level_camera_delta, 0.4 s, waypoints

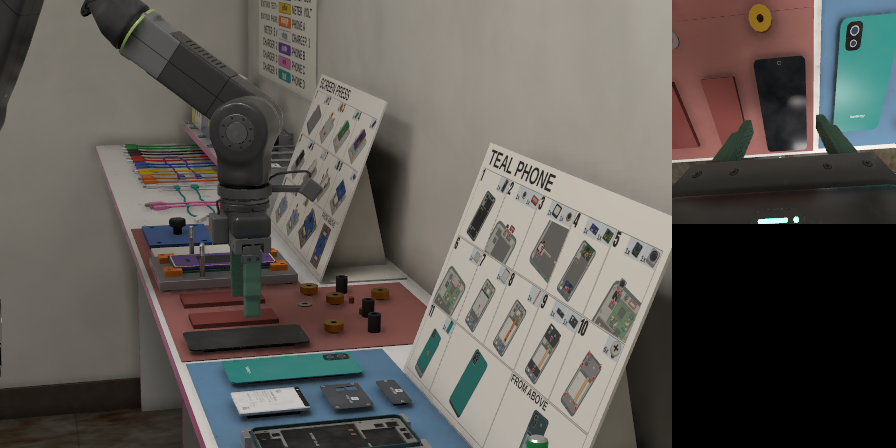R -113 435 1408, 0 100 0, 26 0 -97, 82. Base. Camera 498, 0 23 97, 100 -1 0

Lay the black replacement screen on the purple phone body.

R501545501500500500500
